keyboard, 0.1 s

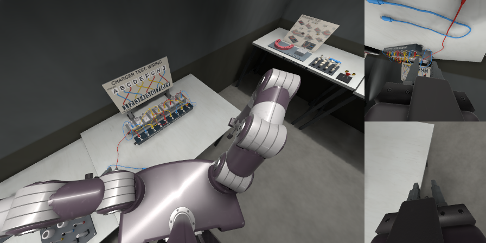R 351 724 416, 22 89 41, 88 0 -48, 32. L -408 774 142, 9 59 80, -100 5 8, 32. Base. Camera 907, 0 85 53, 100 0 0

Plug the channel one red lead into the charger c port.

L> a2 f4 s3 k6 e3
